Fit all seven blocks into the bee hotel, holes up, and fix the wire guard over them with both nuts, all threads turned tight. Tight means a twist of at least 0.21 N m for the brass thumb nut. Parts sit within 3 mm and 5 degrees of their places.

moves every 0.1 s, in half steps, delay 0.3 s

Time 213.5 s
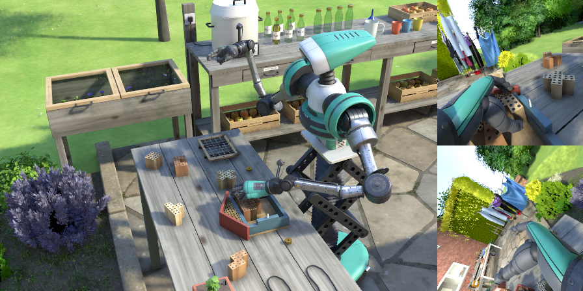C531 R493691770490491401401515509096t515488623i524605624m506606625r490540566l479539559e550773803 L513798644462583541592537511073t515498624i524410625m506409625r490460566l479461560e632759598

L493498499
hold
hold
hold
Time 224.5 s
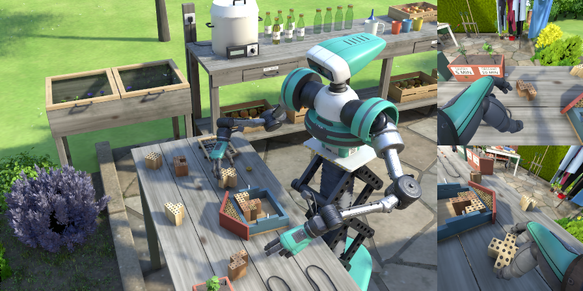C531 R496794685527594479440500420084t515497624i524596625m506596625r491540558l479540552e550779772 L539778550467582547581500558073t515498624i524410625m506409625r490460566l479461560e648751581

R547430432499466499500
R547440432499466499500r500502499l500501499e449492431
R548452433499468499500
R550468432500468500500
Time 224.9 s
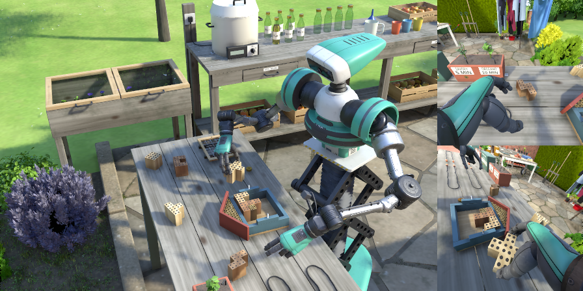C531 R505779672531594486458501409084t515497624i524596625m506596625r490541557l478541551e537776763 L539778549467582547581500558073t515498624i524410625m506409625r490460566l479461560e648751581

R550480432500466500500
R550490432499466499500
R548496433499468499500
R548500433500468500500
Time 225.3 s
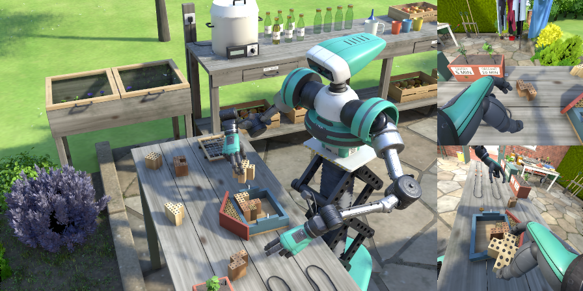C531 R515772658534594494481501402084t515497624i524596625m506596625r490543556l478542551e529774748 L539778549467582547581500558073t515498624i524410625m506409625r490460566l479461560e648751581

R550500432500468500500
R550502432500468500500
R548504433500468500500
R546508436500470500500
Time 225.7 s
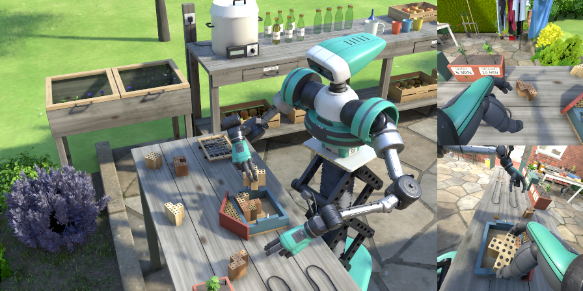C531 R525772645535594503505502400084t515497624i524596625m506596625r490543556l478542551e526773733 L539778550467582546581500558073t515498624i524410625m506409625r490460566l479461560e648751581

R542510444497472500500
R530508460497482500500
R517504478500490500500
R507500493500496500500
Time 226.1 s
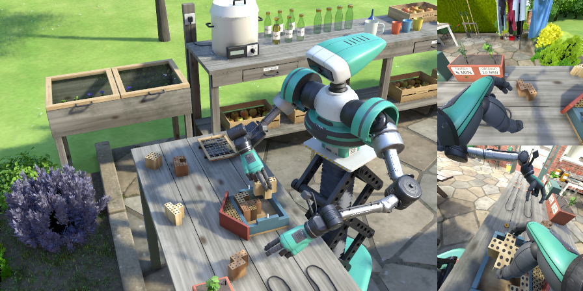C531 R534774632534594511527502404084t515497624i524596625m506596625r490543556l478542551e527770719 L539778549467582547581500558073t515498624i524410625m506409625r490460566l479461560e648751581

hold
hold
hold
R496510502
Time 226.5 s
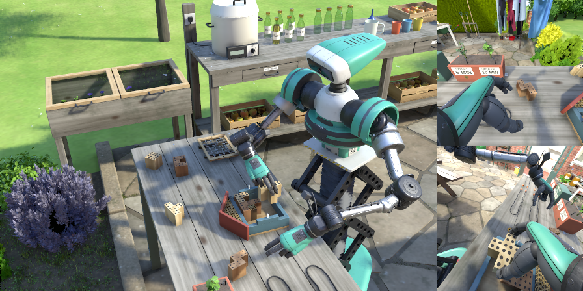C531 R537775629533594513531502405084t515497624i524596625m506596625r490543556l478542551e527769716 L539778549467582547581500558073t515498624i524410625m506409625r490460566l479461560e648751581

R493522502497502500500
R490530502
R490528502
R493522502500502500500
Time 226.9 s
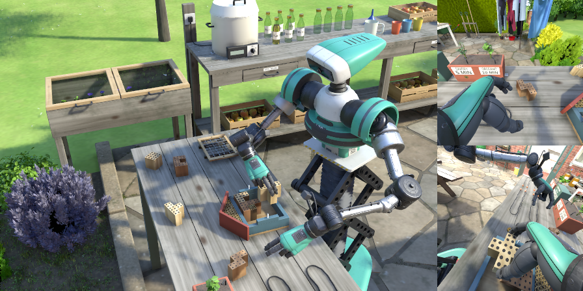C531 R536777629533594512531501405084t515497624i524596625m506596625r490543556l478542551e528770717 L539778549466582547581500558073t515498624i524410625m506409625r490460566l479461560e649751581

R499514501
R500506500
hold
hold
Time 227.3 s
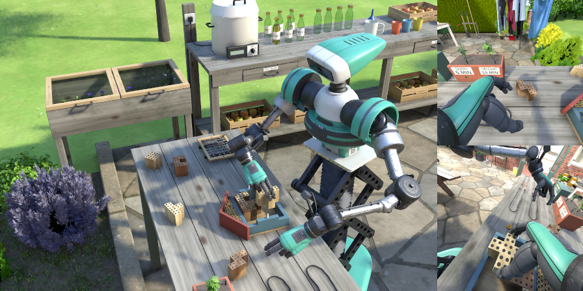C531 R534782629533594511530501404084t515497624i524596625m506596625r490543556l478542551e529772719 L539778549467582547581500558073t515498624i524410625m506409625r490460566l479461560e648751581

hold
hold
hold
R501496501
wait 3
R499500501
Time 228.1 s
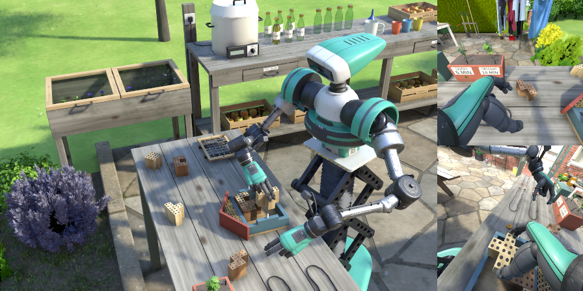C531 R535782629533594511530500405084t515497624i524596625m506596625r490543556l478542551e529772719 L539778549467582547581500558073t515498624i524410625m506409625r490460566l479461560e648751581

R499502501
R499504501
R499504501
R500508500
R500512500
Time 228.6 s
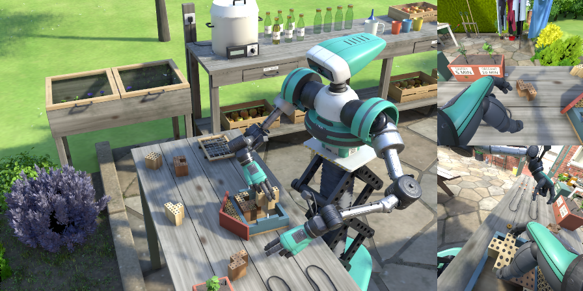C531 R534782629533594511530500404084t515497624i524596625m506596625r490543556l478542551e529772719 L539778549467582547581500558073t515498624i524410625m506409625r490460566l479461560e648751581

R500514500
R499514501
R497512503
R496510502
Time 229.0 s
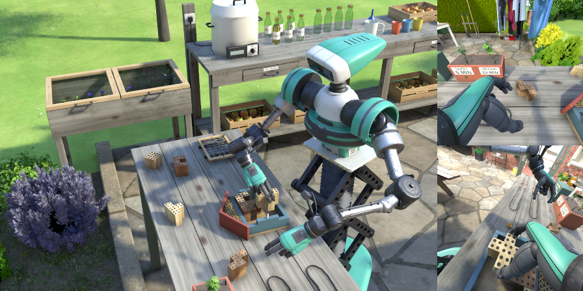C531 R534785629533594511530500404084t515497624i524596625m506596625r490543556l478542551e529773720 L539778549467582547581500558073t515498624i524410625m506409625r490460566l479461560e648751581

R496510502
R499512501
R500514500t502516501
R500516500
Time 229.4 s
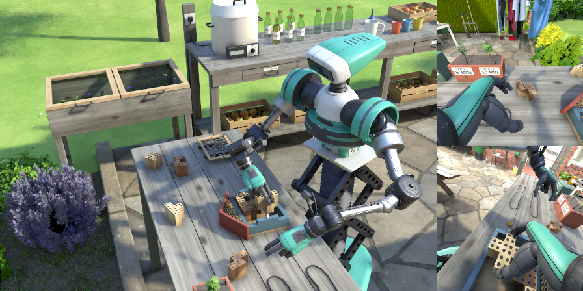C531 R533788630533594511530500405084t515497624i524596625m506596625r490543556l478542551e530773720 L539778549467582547581500558073t515498624i524410625m506409625r490460566l479461560e648751581

R500522500
R501528501
R501528501
R500526500
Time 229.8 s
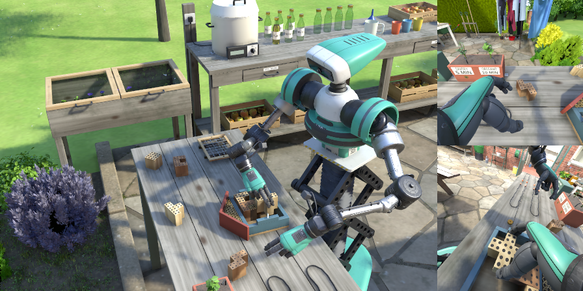C531 R533791630533594511530500405084t515497624i524596625m506596625r490543556l478542551e531774721 L539778549467582547581500558073t515498624i524410625m506409625r490460566l479461560e648751581

R500522500
R500518500
R500510500
R500504500
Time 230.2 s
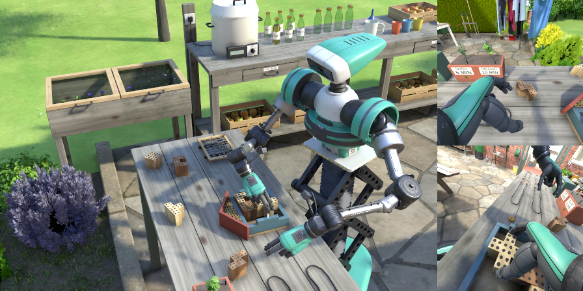C531 R533797630533594511530501405084t515497624i524596625m506596625r490543556l478542551e532776722 L539778549467582547581500558073t515498624i524410625m506409625r490460566l479461560e648751581

hold
Rt500516501i500490501
hold
hold
Rt500508501i500495500m500496500
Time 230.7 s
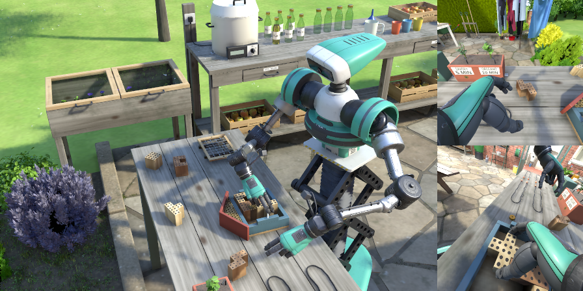C531 R533799630533594511530500404084t515497624i524595625m506596625r490543556l478542551e532776723 L539778550467582547581500558073t515498624i524410625m506409625r490460566l479461560e648751581

Rt501500500i499500500m499500500
Rt501499500i500501500m500501500
Rt500499500i500502500m500502500
Rt500499500i500502500m500502500
Rt500498500i500503500m500503500
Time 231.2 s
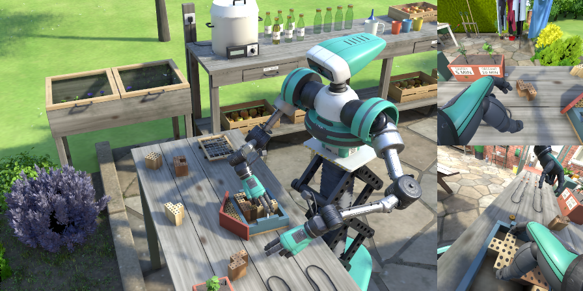C531 R533799630533594511530500405087t515495624i524596625m506597625r490543556l478542551e532776723 L539778549467582547581500558073t515498624i524410625m506409625r490460566l479461560e648751581

Rt500494499i500506500m500508500r500500503l500498503
Ri500506500r500499504
Rt500497500r500498507l501498506
Ri500501500l501500504
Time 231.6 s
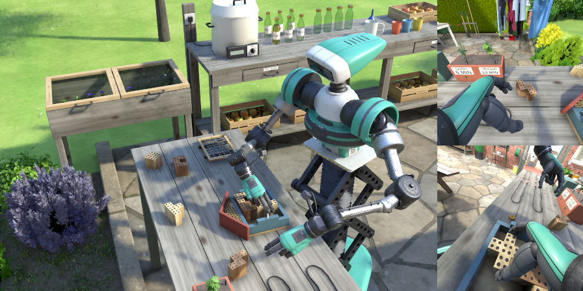C531 R533799630533594511530500404095t515491623i524602625m506602625r490543557l478541551e532776723 L539778549467582547581500558073t515498624i524410625m506409625r490460566l479461560e648751581

Rr500500503l500500502
Rr500500502l500500502
Rr500500502
hold
